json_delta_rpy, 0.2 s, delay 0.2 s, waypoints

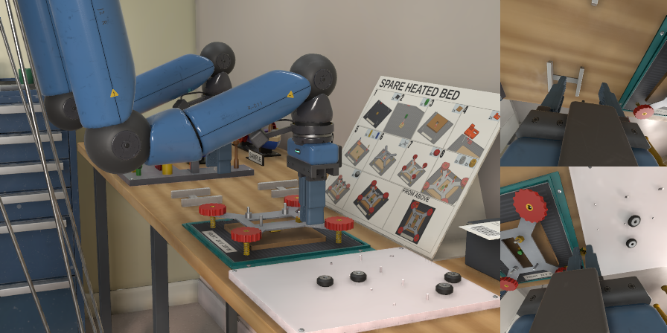R 449 -216 74, 1 -1 -100, -3 -100 1, 12. L 447 226 75, 0 1 -100, -1 -100 -1, 64. Base. Camera -97 -1289 405, 37 91 -20, 93 -38 0

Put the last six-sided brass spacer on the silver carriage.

{"right": {"position": {"x": -21.5, "y": 87.8, "z": -0.5}, "rotation": {"roll": 0.5, "pitch": 0.6, "yaw": -2.4}, "grip": 0.00}, "left": {"position": {"x": 1.2, "y": 0.2, "z": 0.6}}}
